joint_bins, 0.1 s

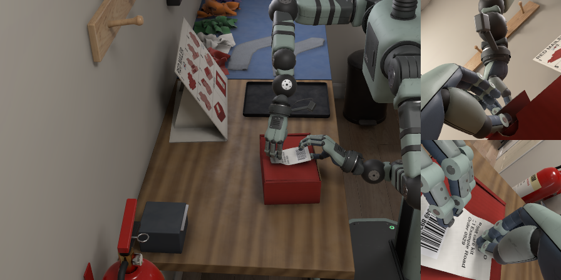R joints 96 1 74 97 39 12 -68, 400 165 91, 1 1 -100, 33 95 1, 0, tips 11 37 103, 18 41 105, 4 40 104, -11 42 102. L joints 1 55 88 127 -82 -23 -161, 325 160 108, 91 -27 -32, -31 9 -95, 23, tips 12 -19 104, 17 -55 105, 4 -55 105, -11 -55 102. Torso joints 714. Base. Camera 506 1551 1105, 5 -82 -57, -100 -3 -5

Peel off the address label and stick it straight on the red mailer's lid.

128 128 128 128 128 128 128 0 128 128 128 128 128 128 128 128 128 128 128 128 122 129 131 131 130 125 125 71 128 127 128 128 128 128 128 128 128 128 128 128 127 128 128 128
